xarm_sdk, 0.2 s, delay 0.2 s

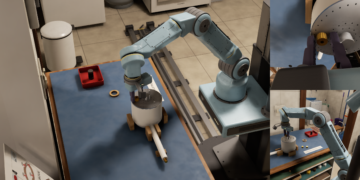R 598 220 1037, 0 1 -100, -94 -34 0, 26. Camera 911 1550 2172, -18 -76 -62, -97 26 -3
arm.set_servo_cartesian([598.1, 219.9, 1037.1, -180.0, 0.3, -70.4])
arm.set_gripper_position(303)

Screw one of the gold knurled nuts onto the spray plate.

arm.set_servo_cartesian([591.0, 227.4, 1037.4, -179.8, 0.1, -20.2])
